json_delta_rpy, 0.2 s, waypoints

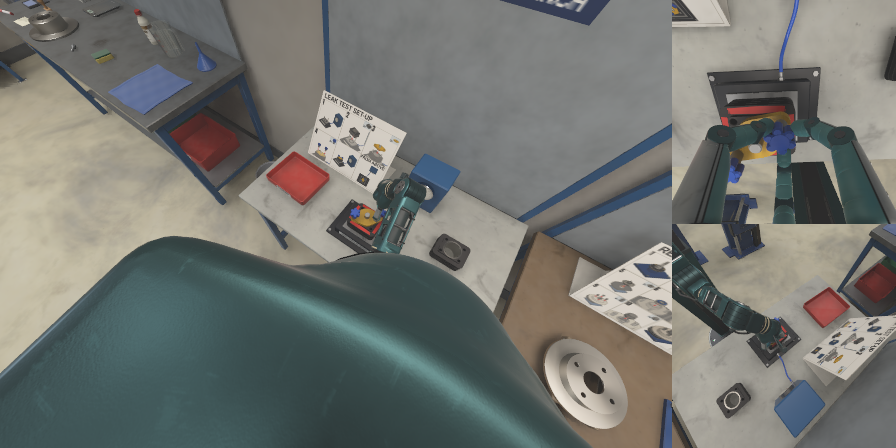R 509 96 173, 1 -1 -100, -60 -80 0, 28, tips 0 -22 153, 16 9 151, -24 14 153. Base. Camera 83 33 903, 36 23 -90, 53 -85 0

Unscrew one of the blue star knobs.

{"arm": {"position": {"x": -3.8, "y": 2.3, "z": 2.3}, "rotation": {"roll": 0.4, "pitch": 0.8, "yaw": 24.8}, "grip": 0.16, "thumb": {"thumb_x": 0.0, "thumb_y": 35.7, "thumb_z": -21.9}, "index": {"index_x": -35.2, "index_y": -20.6, "index_z": -29.1}, "middle": {"middle_x": 43.5, "middle_y": -25.8, "middle_z": -35.1}}, "base": {"forward": 0.1, "left": 0.0, "turn_left": 0.0}}
